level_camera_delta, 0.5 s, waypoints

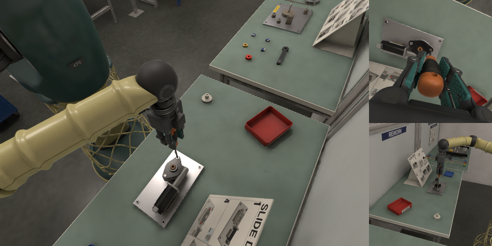R -79 533 313, 1 100 0, 53 0 85, 30. Camera 746, -6 83 56, 100 8 0

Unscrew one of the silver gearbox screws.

R499491498499481500491
